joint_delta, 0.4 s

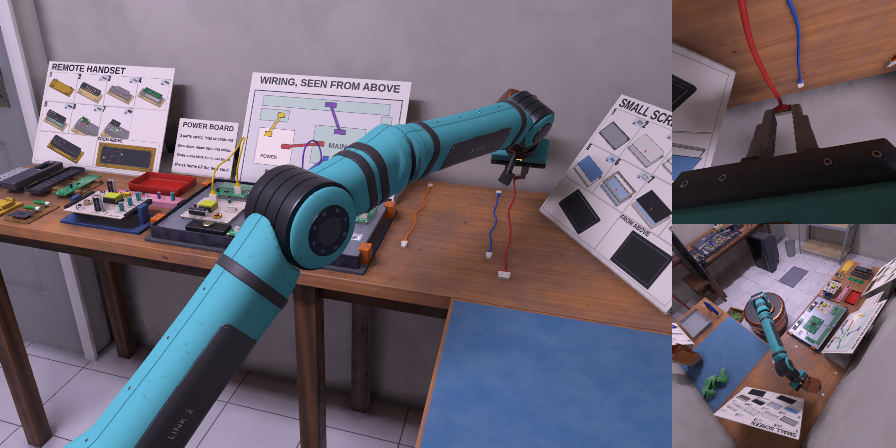R joints 22 44 47 26 52 -39, 1140 -349 895, 68 10 -73, -14 99 0, 21. Base. Camera -105 -508 1347, 81 40 -44, 44 -90 -1

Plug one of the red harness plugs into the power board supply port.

R510458533488528500479 B500500500
